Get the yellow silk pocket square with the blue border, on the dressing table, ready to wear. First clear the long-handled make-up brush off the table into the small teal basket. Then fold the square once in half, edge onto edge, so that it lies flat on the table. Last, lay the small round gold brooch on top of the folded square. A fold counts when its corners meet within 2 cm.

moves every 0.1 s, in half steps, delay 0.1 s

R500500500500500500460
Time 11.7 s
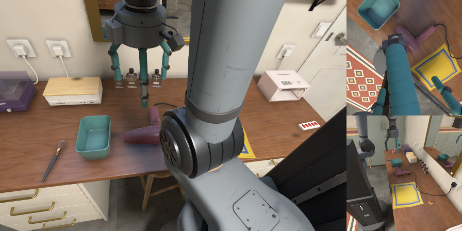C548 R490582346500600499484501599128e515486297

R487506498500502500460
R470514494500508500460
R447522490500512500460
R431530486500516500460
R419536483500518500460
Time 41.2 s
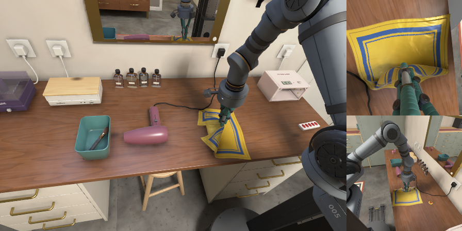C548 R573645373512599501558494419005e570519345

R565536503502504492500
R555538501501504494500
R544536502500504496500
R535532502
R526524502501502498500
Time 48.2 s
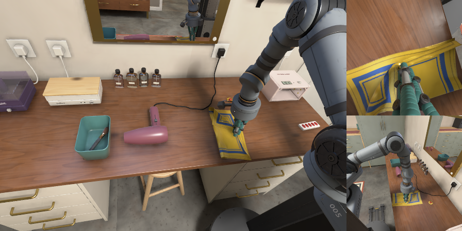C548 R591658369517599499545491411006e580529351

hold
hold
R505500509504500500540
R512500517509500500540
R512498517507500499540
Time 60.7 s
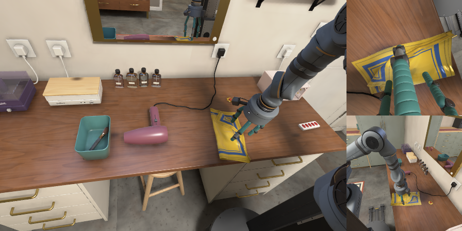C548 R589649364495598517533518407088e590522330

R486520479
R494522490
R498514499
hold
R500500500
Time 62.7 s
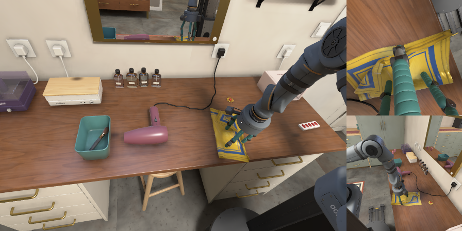C548 R584658362495598517532518407088e588531326

hold
hold
hold
hold
hold
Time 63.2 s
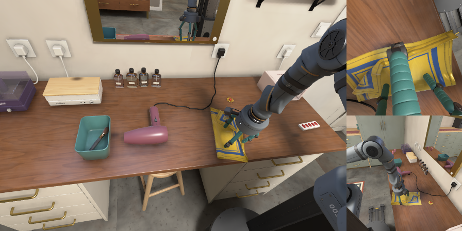C548 R584659362494598518532519407107e587532325

R498502499499500502500
R498502499498500504500
hold
R498500499500500504500
hold
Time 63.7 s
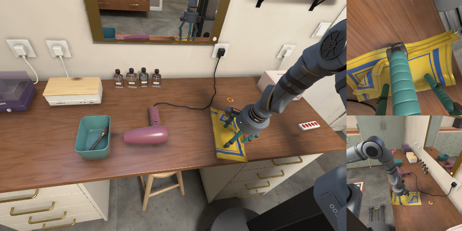C548 R584659362493598517532519407108e588532325

R498500499498500504500
hold
hold
hold
R498504499501500498500
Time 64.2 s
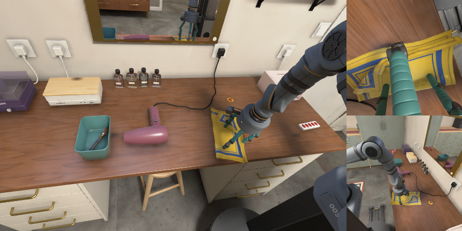C548 R584659362491598516532518407108e589532325

hold
hold
hold
R496506503503502499508
R492506503
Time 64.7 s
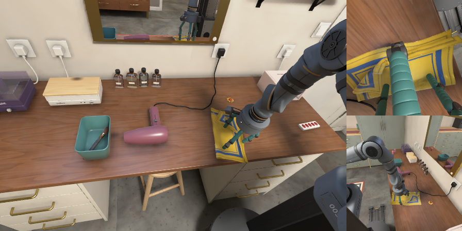C548 R583659362492598517532518407109e588532325

R492506503500500500500
hold
R499500502501500503500
R500498500500500504500
R500482500
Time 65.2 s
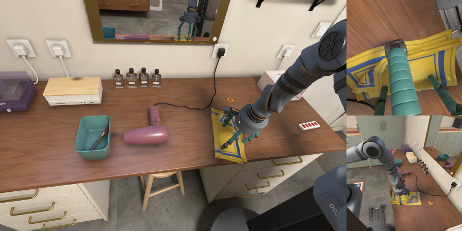C548 R582659362492598517531518407116e587533325

R501466503
R499456502
R499456497
R501472498
R500492500
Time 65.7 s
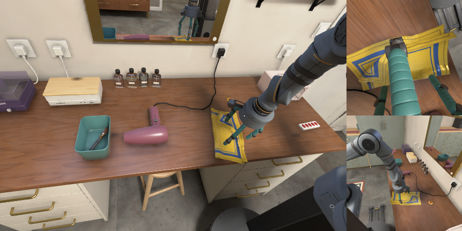C548 R582650362491598517531519407117e588525324

hold
hold
R496498513500496500460
R489496526501492498460
R483494534502488496460
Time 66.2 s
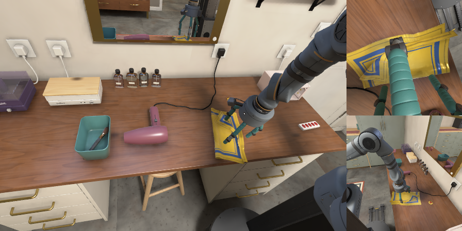C548 R582649364491598517533519408115e588524325

R480494535502486496460
R481494538502488496460
R481496538502488496460
R481498538501486498460
R482500536501486498460
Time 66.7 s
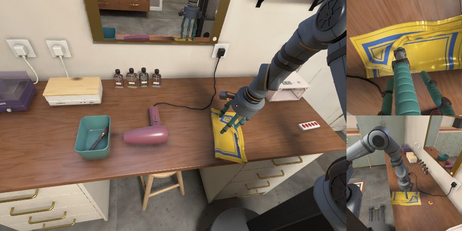C548 R576648375492598516546518413069e582523334

R482502536502488496460
R482504536502488496460
R483512534501490498460
R486520529501492498466
R489528517
